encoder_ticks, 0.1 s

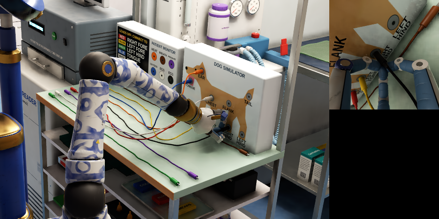R joints -58 24 -49 112 -45 -2 -115, 655 125 37, 82 0 -58, -58 -1 -82, 2, tips 0 -14 130, 9 5 130, 0 -2 127. Torso joints 369. Base. Camera -537 -1068 842, 57 72 -40, 80 -60 5
1387,2326,1488,3321,1539,2024,745,2,0,-14,130,9,5,130,0,-2,127,369,0,0,2048

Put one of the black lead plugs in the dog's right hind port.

1393,2324,1493,3321,1538,2025,744,0,0,-12,130,5,2,129,2,-1,128,369,0,0,2048
